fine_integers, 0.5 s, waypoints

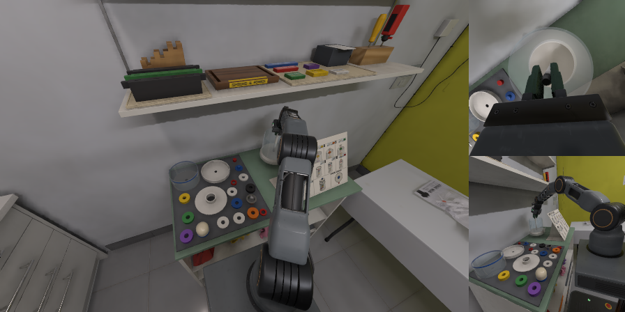R 658 -363 226, 51 -22 -84, -40 -92 -1, 16. Base. Camera 20 137 745, 69 -25 -68, -33 -94 0
65769,-36265,22601,28453,-5994,8541,1577,0,0,0

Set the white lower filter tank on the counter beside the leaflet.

60270,-26939,21696,28487,-5966,8511,759,13,0,3
